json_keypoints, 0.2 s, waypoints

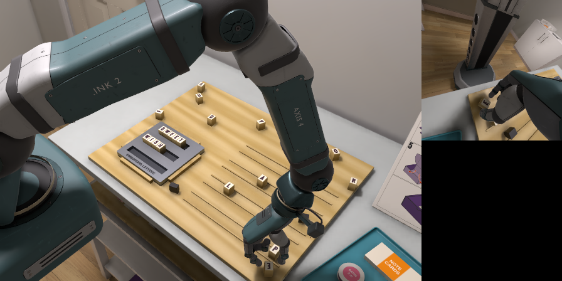R 382 -250 861, 4 -29 -96, -60 76 -26, 19, tips 15 23 124, 15 70 126, 7 44 74. Base. Camera -41 -484 1627, 54 50 -68, 67 -74 -1
{"arm": {"points": [376.3, -215.3, 975.4, 393.2, -265.1, 865.8, 370.0, -235.8, 855.8], "thumb": [15.0, 23.3, 124.2], "index": [14.9, 70.1, 125.5], "middle": [6.7, 43.8, 73.9]}, "base": [0.0, 0.0, 0.000]}

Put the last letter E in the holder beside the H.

{"arm": {"points": [375.4, -215.2, 970.8, 391.0, -263.6, 860.7, 370.2, -237.4, 851.7], "thumb": [15.5, 26.3, 123.8], "index": [15.4, 65.6, 125.0], "middle": [6.6, 43.2, 73.6]}}
